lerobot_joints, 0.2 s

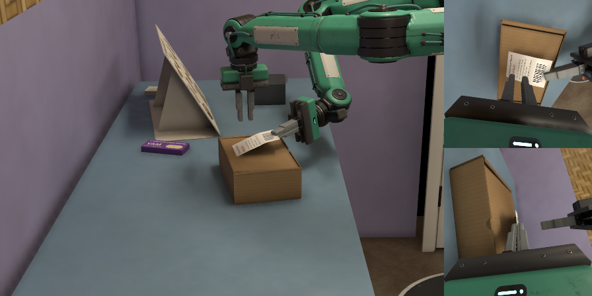R joints 76 33 -116 110 147 57 -149, 629 -25 116, 86 48 -14, 16 0 99, 0. L joints 91 5 -97 59 95 -84 -38, 709 -25 172, -1 -1 -100, -100 3 1, 14. Torso joints 632. Base. Camera 987 1602 727, -12 -92 -36, -99 15 -4
{"right_j1.pos": 75.5, "right_j2.pos": 32.7, "right_j3.pos": -115.9, "right_j4.pos": 109.8, "right_j5.pos": 146.6, "right_j6.pos": 56.9, "right_j7.pos": -149.5, "right_grip.pos": 0, "left_j1.pos": 90.8, "left_j2.pos": 4.8, "left_j3.pos": -96.7, "left_j4.pos": 58.7, "left_j5.pos": 94.6, "left_j6.pos": -84.3, "left_j7.pos": -38.0, "left_grip.pos": 13, "t1.pos": 632.3, "forward.pos": 0.0, "left.pos": 0.0, "turn_left.pos": 0.0}

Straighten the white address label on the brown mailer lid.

{"right_j1.pos": 74.9, "right_j2.pos": 32.6, "right_j3.pos": -116.3, "right_j4.pos": 109.4, "right_j5.pos": 147.0, "right_j6.pos": 55.9, "right_j7.pos": -149.0, "right_grip.pos": 0, "left_j1.pos": 89.8, "left_j2.pos": 4.2, "left_j3.pos": -97.4, "left_j4.pos": 57.3, "left_j5.pos": 94.3, "left_j6.pos": -83.2, "left_j7.pos": -38.3, "left_grip.pos": 13, "t1.pos": 633.9, "forward.pos": 0.0, "left.pos": 0.0, "turn_left.pos": 0.0}
